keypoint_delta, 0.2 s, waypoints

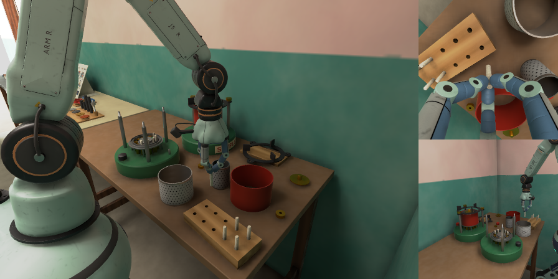R -1 352 561, 1 100 -1, 37 1 93, 3, tips 0 -8 146, 9 5 147, -8 4 146. Base. Camera 506, -1 43 90, 100 2 0

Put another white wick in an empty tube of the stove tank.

R477486547498500499500500507t500514492i481489486m519490487 B500500500
